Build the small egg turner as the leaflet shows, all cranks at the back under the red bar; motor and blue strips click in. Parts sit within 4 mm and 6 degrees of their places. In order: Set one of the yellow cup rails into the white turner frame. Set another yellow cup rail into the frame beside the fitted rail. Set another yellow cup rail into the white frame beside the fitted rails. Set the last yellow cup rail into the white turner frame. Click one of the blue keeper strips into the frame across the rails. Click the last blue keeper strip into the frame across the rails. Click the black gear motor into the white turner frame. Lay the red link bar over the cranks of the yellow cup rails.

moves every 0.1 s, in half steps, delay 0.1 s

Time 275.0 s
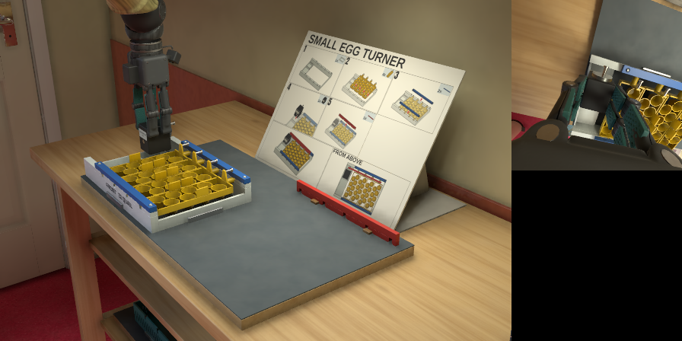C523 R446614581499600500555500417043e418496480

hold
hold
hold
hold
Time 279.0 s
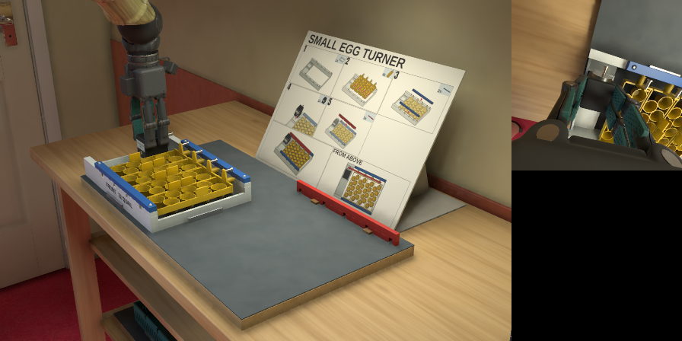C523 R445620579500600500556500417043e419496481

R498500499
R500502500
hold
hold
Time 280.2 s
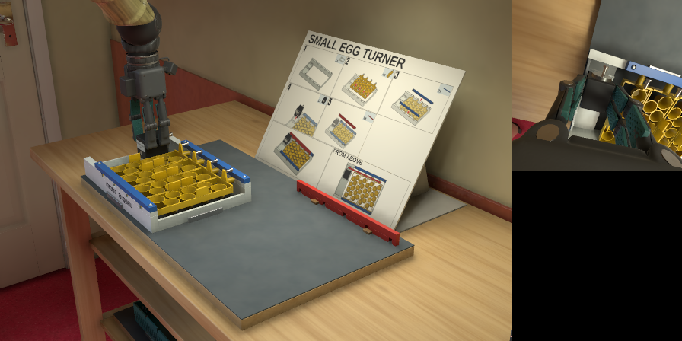C523 R445620579500600500556500417048e419496481

hold
hold
hold
hold
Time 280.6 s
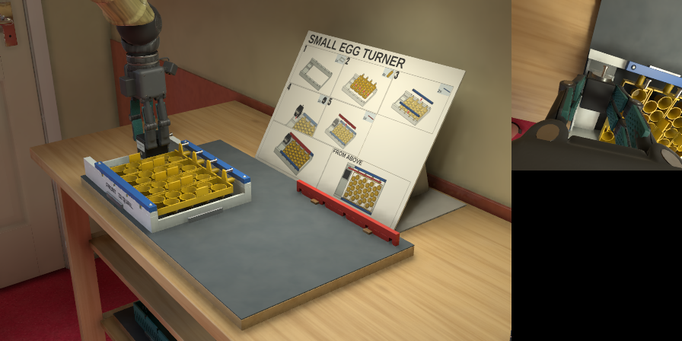C523 R445620579500600500556500417048e419496481

hold
hold
hold
hold
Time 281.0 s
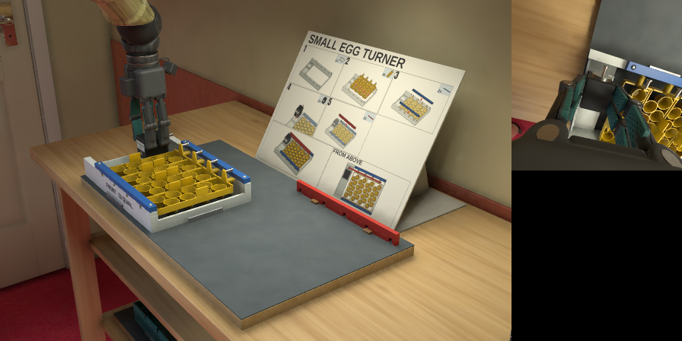C523 R445620579500600500556500417048e419496481

hold
hold
hold
hold
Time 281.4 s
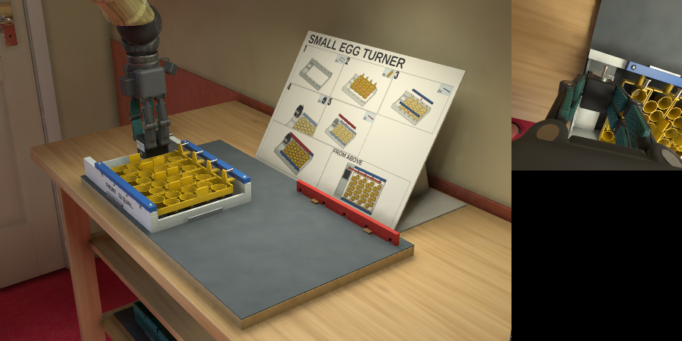C523 R445620579500600500556500417048e419496481

hold
R498494499
R500484500
R501462498
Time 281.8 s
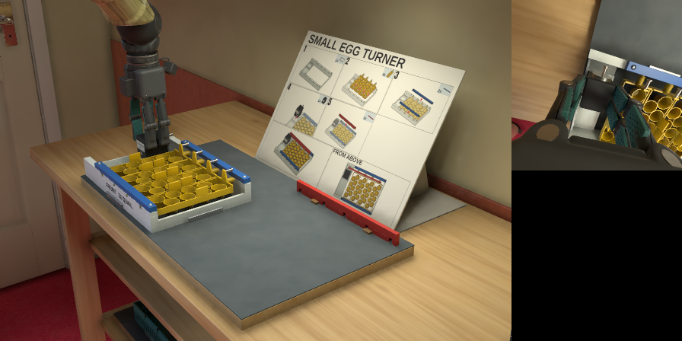C523 R445619579500600500556500417048e418496481

R505442494500504500486
R524434481500512500500
R544440464500520500500
R569462446499530502500
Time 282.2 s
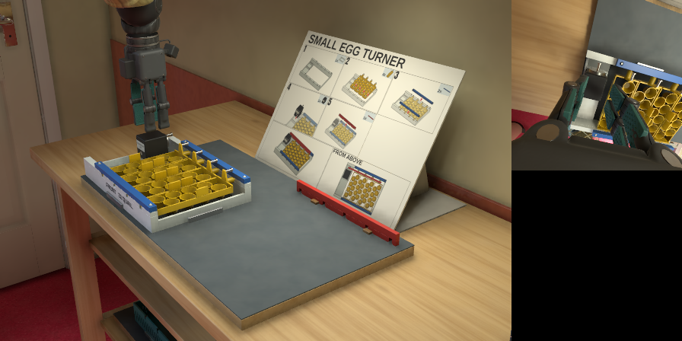C523 R447608577501600500553500415034e417492475

R588482431499538502500
R598496425500542500500
R600498422500542500500
R600500422498544499500
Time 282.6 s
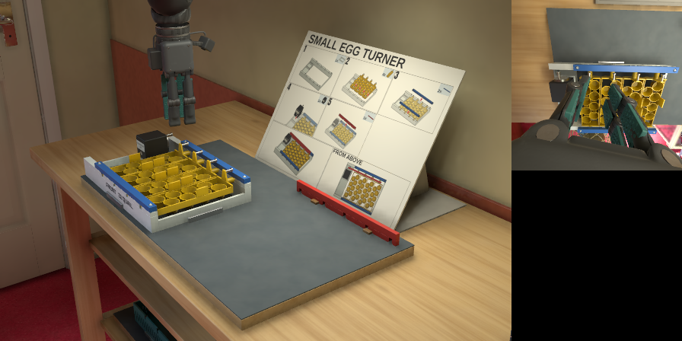C523 R465603563500600501528501404034e420491465

R600500422498544499500
R602500422499544497500
R601500420499544497500
R601498420500544500500
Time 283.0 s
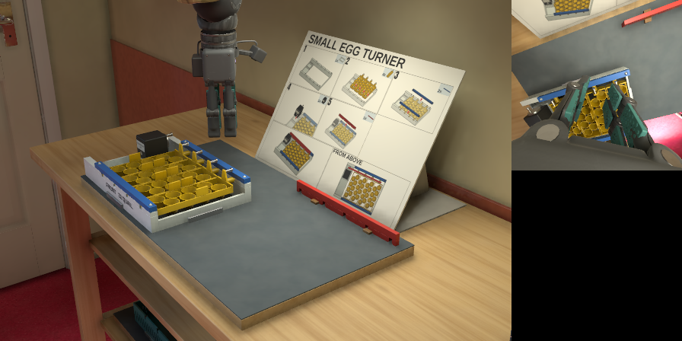C523 R487603546500600500495500400034e424493457

R600498422500544500500
R600500422498544499500
R600500422499544497500
R600500422499544497500
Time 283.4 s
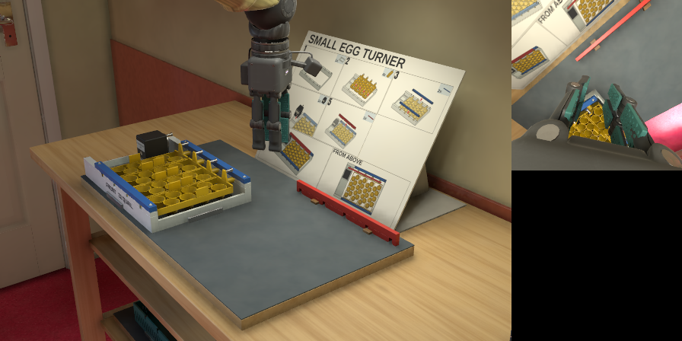C523 R510603528499600501462500407034e430497451

R600500422498544499500
R600500422498544499500
R597500427499544497500
R584498436499538497500
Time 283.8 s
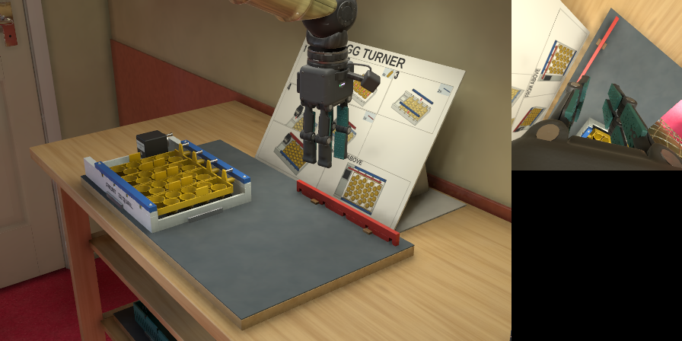C523 R532603510499600500433500425034e436505448

R566498447498530499500
R542498468499518497500
R520498483499510497500
R505498494
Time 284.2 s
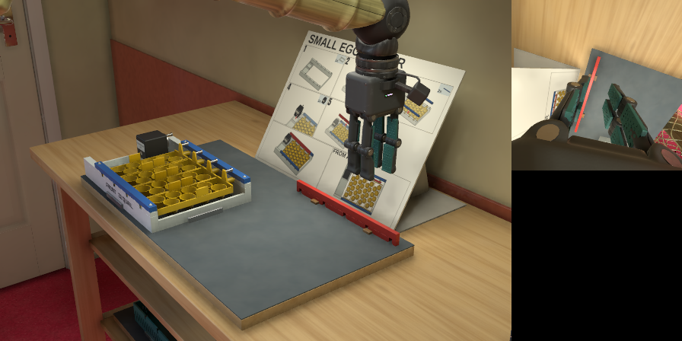C523 R547603498500600500418500443034e442513448

hold
hold
hold
hold
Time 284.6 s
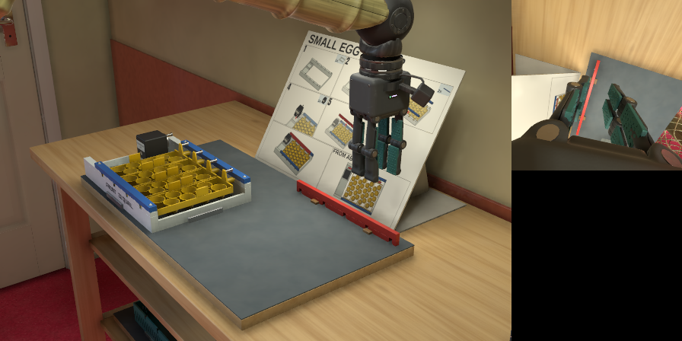C523 R548603498500600500417500444034e442514448

R496496503
hold
hold
hold
